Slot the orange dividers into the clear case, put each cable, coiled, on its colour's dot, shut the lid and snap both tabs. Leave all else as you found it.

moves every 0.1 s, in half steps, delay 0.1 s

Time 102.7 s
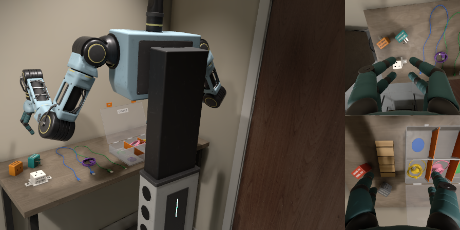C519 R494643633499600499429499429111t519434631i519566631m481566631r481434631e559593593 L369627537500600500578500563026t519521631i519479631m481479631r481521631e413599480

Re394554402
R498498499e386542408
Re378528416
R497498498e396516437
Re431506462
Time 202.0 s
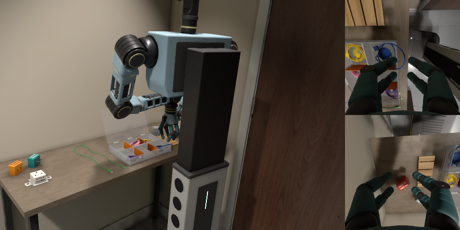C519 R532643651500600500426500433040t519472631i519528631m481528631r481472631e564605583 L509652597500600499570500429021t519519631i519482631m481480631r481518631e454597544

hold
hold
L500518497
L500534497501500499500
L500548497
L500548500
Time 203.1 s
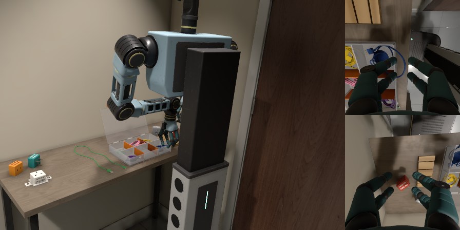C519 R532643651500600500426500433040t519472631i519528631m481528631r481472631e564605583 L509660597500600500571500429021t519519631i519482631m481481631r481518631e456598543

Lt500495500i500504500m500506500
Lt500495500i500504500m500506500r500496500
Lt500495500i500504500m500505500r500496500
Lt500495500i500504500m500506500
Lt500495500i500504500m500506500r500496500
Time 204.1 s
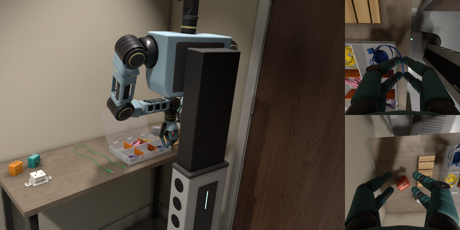C519 R532643651500600500426500433040t519472631i519528631m481528631r481472631e564605583 L509660597500600500571500429001t519506632i519489632m481493632r481510631e456598543

Lt500497498i500503498r500493499
Lt500496498i500504498m500505497r500496498
Lt500491496i500511495m500512494r500490495
Lt500488494i500517493m500518491r500484492
Lt500485493i500521490m500522488r500480490
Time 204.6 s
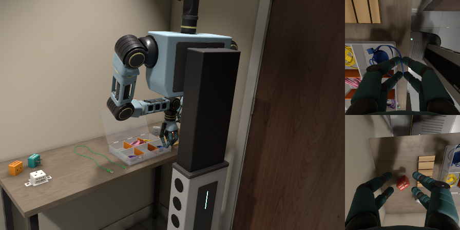C519 R532643651500600500426500433040t519472631i519528631m481528631r481472631e564605583 L509660597500600500571500429000t519506632i519489632m481494633r481510632e456598543

hold
L499500499m500521489
L491500508
L482498516
L475498523
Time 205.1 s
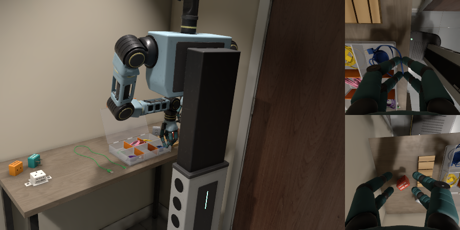C519 R532643650500600500426500433040t519472631i519528631m481528631r481472631e564605583 L509660598500600500571500429000t519506632i519489632m481494633r481510632e455597543

L472500525
L472504525
L473508524
L475512523
L476516521
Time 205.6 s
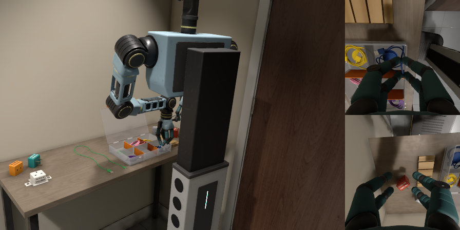C519 R532643651500600500426500433040t519472631i519528631m481528631r481472631e564605583 L503661603500600500571499429000t519506632i519489632m481494633r481510632e454596545

L478522520
L481524517
L482528513
L487528509
L490528507
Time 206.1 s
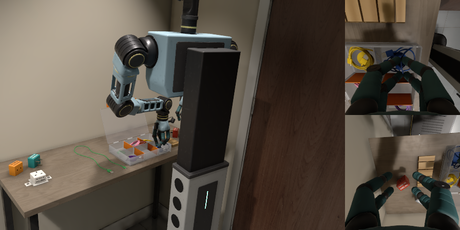C519 R532643651500600500426500433040t519472631i519528631m481528631r481472631e564605583 L499666607500600500571499429000t519506632i519489632m481494633r481510632e455595547

L494526505
L497518503
L497510500
Le496496504
hold
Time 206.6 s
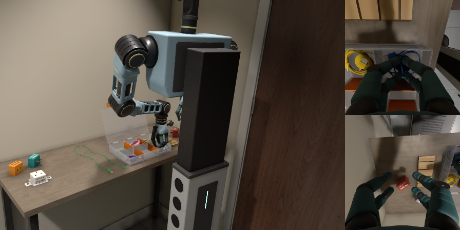C519 R532643651500600500426500433040t519472631i519528631m481528631r481472631e564605583 L498670609500600500571500429000t519506632i519489632m481494633r481510632e456595548

hold
hold
hold
hold
hold
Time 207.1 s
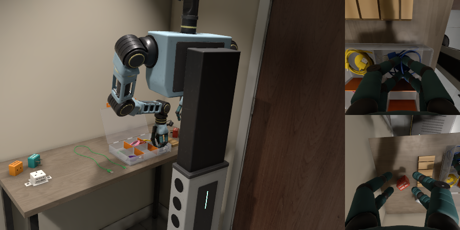C519 R532643651500600500426500433040t519472631i519528631m481528631r481472631e564605583 L497670609500600500571500429000t519506632i519489632m481494633r481510632e455595548

Lt500489494i500517492m500516491r500484492
Lt500499497i500507496m500504495r500494496
Lt500507499i500498499m500494498r500503499
Lt500508499i500496499m500492498r500505499
Lt500508500i500495500m500492499r500506500
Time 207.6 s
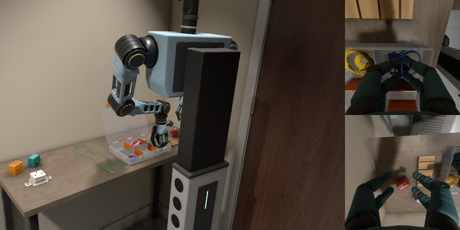C519 R532643651500600500426500433040t519472631i519528631m481528631r481472631e564605583 L497671609500600500571500429006t519511631i519489631m481490631r481511631e455595548

Lt500504500m500495500
Lt500501500i500499500m500499500r500501500
Li500499500m500499500r500501500
L501488499
L501476499
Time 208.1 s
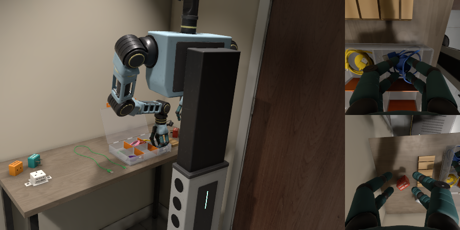C519 R532643651500600500426500433040t519472631i519528631m481528631r481472631e564605583 L497670609500600500571500429013t519515631i519486631m481485630r481515631e455595548

L500464497
L499460496t500504500i500496500m500496500r500504500
L497446494t500508500i500492500m500492500r500508500
L493430493t500508500
L492422491
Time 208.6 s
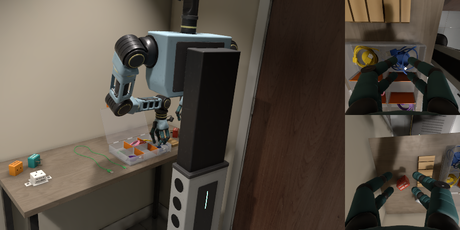C519 R532643651500600500426500433040t519472631i519528631m481528631r481472631e564605583 L497662608500600500571500429023t519520631i519481631m481480631r481519631e453595548

L493422493
L496444493
L499468496i500499500
hold
hold
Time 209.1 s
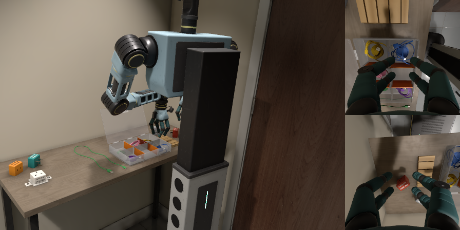C519 R532643651500600500426500433040t519472631i519528631m481528631r481472631e564605583 L496650607500600500571500429030t519523631i519477631m481477631r481523631e449594547

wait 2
Lt500504502i500496502m500496502r500505502
Lt500517504i500483504m500483504r500517504
Lt500530503i500468503m500468503r500532503
Lt500535499i500463499m500463499r500537499
Lt500527496i500471496m500471496r500529496
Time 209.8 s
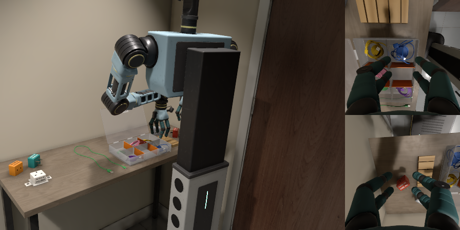C519 R532643651500600500426500433040t519472631i519528631m481528631r481472631e564605583 L496650607500600500571500429073t519545635i519457635m481457635r481543635e449594547

Lm500483496r500517496
Lm500493498
hold
L499498496t500497500i500503500m500504500r500497500
L484502477t500495500i500505500m500505500r500495500
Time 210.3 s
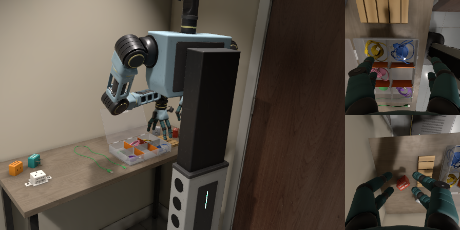C519 R532643651500600500426500433040t519472631i519528631m481528631r481472631e564605583 L496650607500600500571500429112t519566631i519434631m481434631r481566631e449594547

L464506449m500505500e455504460
L442512418t500496500i500504500m500505500r500496500
L426516394t500496500i500504500m500505500r500496500
L418518383500498500500t500496500i500504500m500505500r500496500
L414518378t500496500i500504500m500504500r500496500
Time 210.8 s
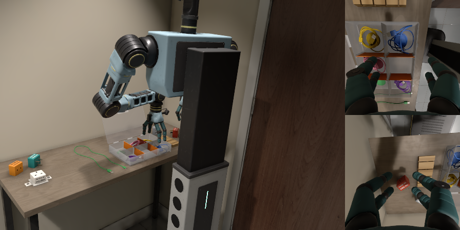C519 R532644651500600500426500433040t519472631i519528631m481528631r481472631e564605583 L489652597500600501571500429102t519559631i519441631m481442631r481559631e440595537

L413518377t500496500i500504500m500504500r500496500e420472381
L413518377499500501500t500496500i500504500m500504500r500496500e425458382
L416518377t500496500i500504500m500504500r500496500e431446382
L417518378t500496500i500504500m500504500r500496500e441436384
L426516392t500496500i500504500m500504500r500496500e453434400
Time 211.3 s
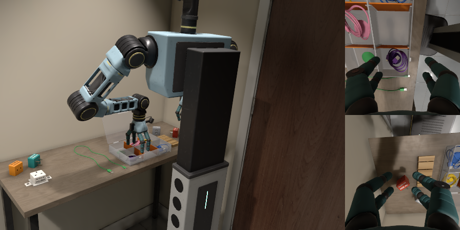C519 R531643650500600500426500433040t519472631i519528631m481528631r481472631e564605583 L469656569500600501571501430089t519552631i519447631m481448631r481553631e421586507

L438514411t500496500i500504500m500504500r500496500
L459508440t500496500i500504500m500504500r500496500
Lt500496500i500504500m500504500r500496500
Lt500496499i500504500m500504499r500496500
L500500497t500496497i500504500m500505497r500496500
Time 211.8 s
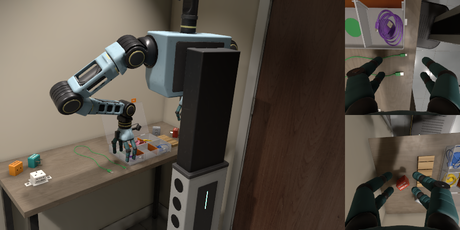C519 R531643650500600500426500433040t519472631i519528631m481528631r481472631e564605583 L459658555500600501571500430079t519547631i519452631m481453631r481548631e416578496

Lt500495493i500504497m500505493r500496497
Lt500495491i500504495m500505491r500496495
Lt500495491i500505491m500505491r500495491
Lt500494492i500505491m500505492r500495491
Lt500493494i500505492m500506494r500495492
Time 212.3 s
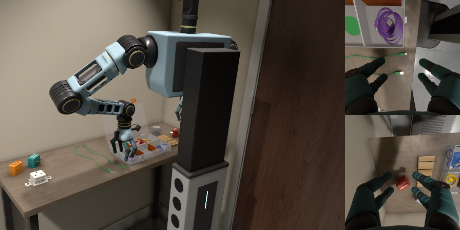C519 R531643650500600500426500433040t519472631i519528631m481528631r481472631e564605583 L458658554500600500571500430064t519539622i519459627m481461623r481542627e416577496

Lt500493494i500506493m500507494r500494493
Lt500494495i500506494m500507494r500493494
Lt500495496i500507494m500506495r500493494
Lt500496497i500506495m500504496r500494495
Lt500497497i500505495m500503496r500495495
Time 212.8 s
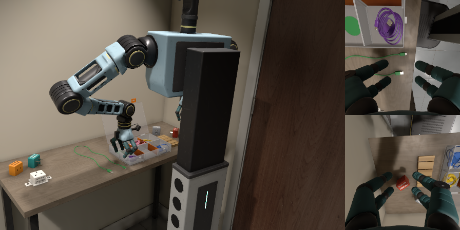C519 R531643650500600500426500433040t519472631i519528631m481528631r481472631e564605583 L458658554500600500571500430043t519528613i519469615m481471613r481531615e416578496

Li500504496m500502497
Lt500498498m500503498r500497497
Lt500497499i500503498m500503499r500498498
Lt500496499i500503498m500504499r500497498
Lt500496499i500503498r500497498
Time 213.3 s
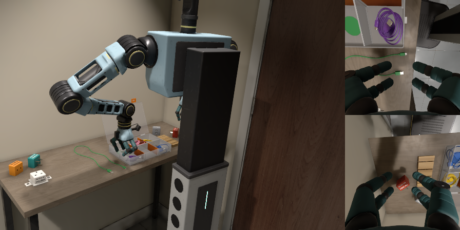C519 R531643650500600500426500433040t519472631i519528631m481528631r481472631e564605583 L458658554500600500571500430034t519524610i519474611m481476610r481526610e416578496

Lt500495500i500503499m500506500r500496499
Lt500495500i500504500m500505500r500496500
Lt500495500i500505500m500505500r500495500
Lt500495500i500505500m500505500r500495500
Lt500495500i500505500m500505500r500495500
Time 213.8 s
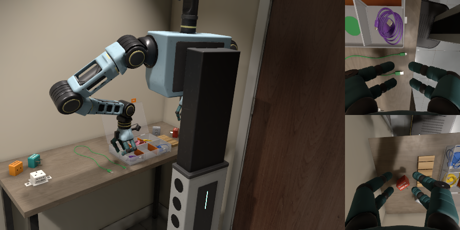C519 R531643650500600500426500433040t519472631i519528631m481528631r481472631e564605583 L458658554500600500571500430020t519516609i519480609m481483609r481520609e416578496

Lt500495500i500505500m500505500r500495500
Lt500495500i500505500m500505500r500495500
Lt500495500i500505500m500505500r500495500
Lt500495500i500505500m500505500r500495500
Lt500495500i500505500m500505500r500495500
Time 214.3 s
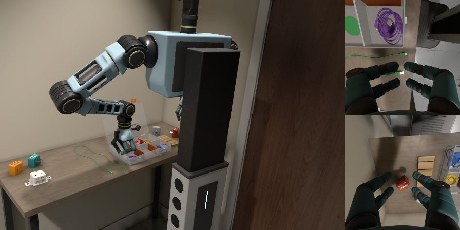C519 R531643650500600500426500433040t519472631i519528631m481528631r481472631e564605583 L458658554500600500571500430006t519509609i519487609m481489609r481513609e416578496

L503502500t500496500i500505500m500505500r500495500
L503520503i500505500m500505500r500495500
L505546506i500505500r500495500
L507562507t500499499i500502499m500501499r500499499
L507566507t500497498i500503497m500503497r500497497
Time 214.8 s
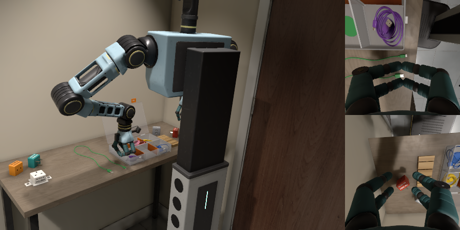C519 R531643650500600500426500433040t519472631i519528631m481528631r481472631e564605583 L459663555500600500571500430000t519505610i519492610m481494610r481508610e417579497

L504560504m500503497
L503554500i500503498r500497498
L501550499t500498499
L497544494
L494532487t500499499i500502498r500498499
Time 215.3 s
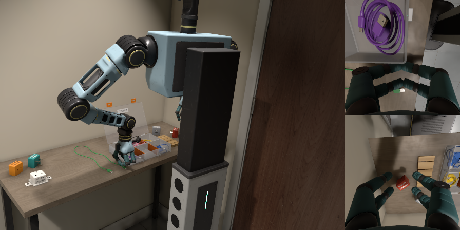C519 R531643650500600500426500433040t519472631i519528631m481528631r481472631e564605583 L459676556500600500571500430000t519504609i519492609m481495609r481507609e422585500

L484518477
L479506468
L476500465t500499499
L483498472m500502498
hold
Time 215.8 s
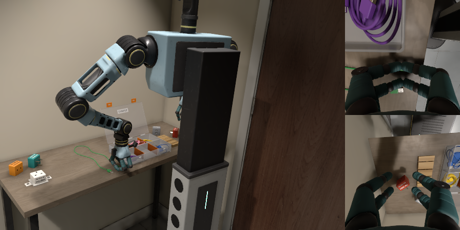C519 R531643650500600500426500433040t519472631i519528631m481528631r481472631e564605583 L455678550500600500571500430000t519504609i519492609m481495609r481508609e420582496

L497500494
Lr500499498
Li500501498
hold
Lt500500499
Li500502499r500498499
L503498500
hold
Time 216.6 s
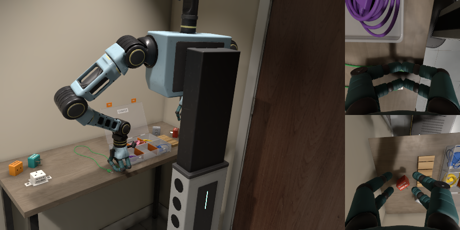C519 R531643650500600500426500433040t519472631i519528631m481528631r481472631e564605583 L455678550500600500571500430000t519505608i519491608m481495608r481508608e420582495

Lt500499500
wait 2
L492500494m500501499
L481502488t500499499
L477498483e485482492
L478490482r500499499
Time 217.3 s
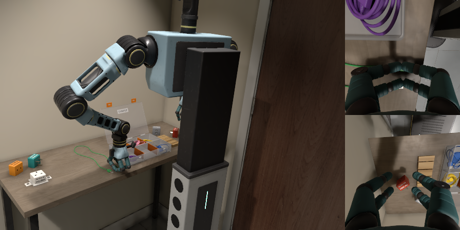C519 R531643650500600500426500433040t519472631i519528631m481528631r481472631e564605583 L454678549500600500571500430000t519505609i519492609m481495608r481508608e420581495

L488468489t500503500i500499500m500498500r500502500
L496448496t500510501i500493501m500490501r500508501
L501434501500496500500t500514501i500489501m500486501r500511501
L504432502499486501500i500490500
L501450501499470501500m500493500r500506500
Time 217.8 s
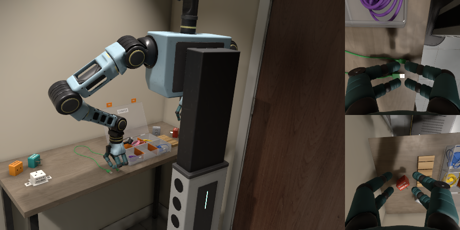C519 R531643650500600500426500433040t519472631i519528631m481528631r481472631e564605583 L451671547500600501571500430011t519513609i519486609m481487609r481514609e416576492

L500472503500454500500
L498490504500438500500i500499500r500501500
L497496506500428500500
L498498507500422500500i500501500
L497498506500420500500
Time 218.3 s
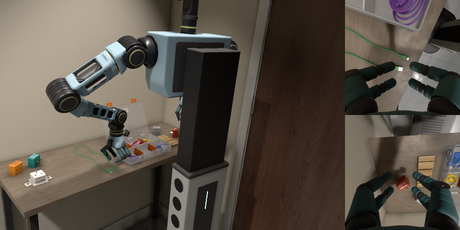C519 R531643650500600500426500433040t519472631i519528631m481528631r481472631e564605583 L451665548500600500593500462023t519519609i519480609m481480609r481519609e417575490

L497498506500418500500e506504495
L497496506500418500500
L497496506500418500500
L497496506500420500500
L498498504501426501500
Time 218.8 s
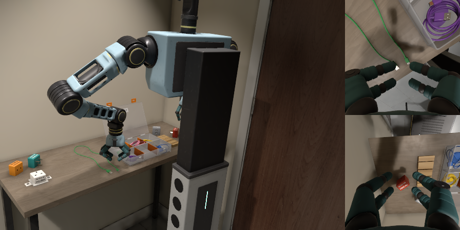C519 R531643650500600500426500433040t519472631i519528631m481528631r481472631e564605583 L450664550500600500598500521022t519519609i519481609m481480609r481519609e418576488

L498498504501434501500
L500498503500448500500
L500498503500462500500
L500498500500478500500
hold
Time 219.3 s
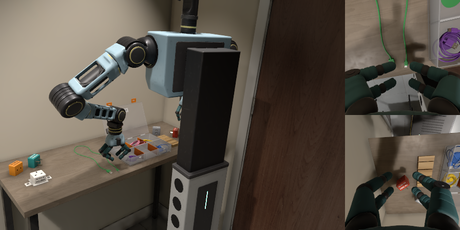C519 R531643650500600500426500433040t519472631i519528631m481528631r481472631e564605583 L449664551500600500581500558022t519519609i519481609m481480609r481519609e420578487

hold
hold
L501516504500492500500
L501534507500484500500
L501550510500476500500
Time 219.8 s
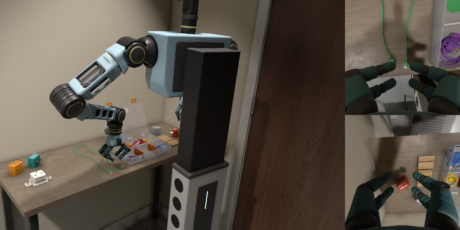C519 R531643650500600500426500433040t519472631i519528631m481528631r481472631e564605583 L449665551500600500579500562022t519519609i519481609m481480609r481519609e421578487

L501556510500474503500e519530518
L500550508500478503500e518526516
L501544507501486501500
L501538501
L501534499t500495500i500505500m500505500r500495500
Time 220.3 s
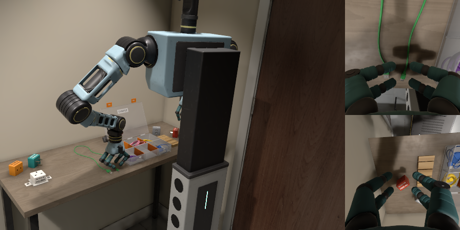C519 R531643650500600500426500433040t519472631i519528631m481528631r481472631e564605583 L449676553500600500568500573022t519519609i519481609m481480609r481519609e425584490

L501522499
L501510499500500500500t500495500i500505500m500505500r500495500
Lt500495500i500505500m500505500r500495500
Lt500495500i500505500m500505500r500495500
Lt500495500i500505500m500505500r500495500
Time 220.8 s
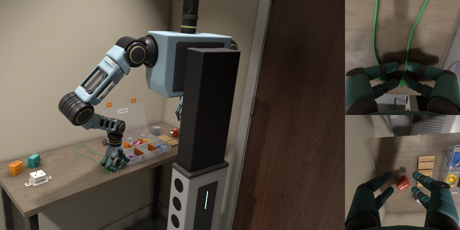C519 R531643650500600500426500433040t519472631i519528631m481528631r481472631e564605583 L449679553500600500568500573009t519512609i519487609m481487609r481513609e426586491

Lt500495500i500505500m500503500r500497500
Lt500495500i500505500m500499500r500501500
Lt500495500i500505500
Lt500495500i500505500
Lt500495500i500505500
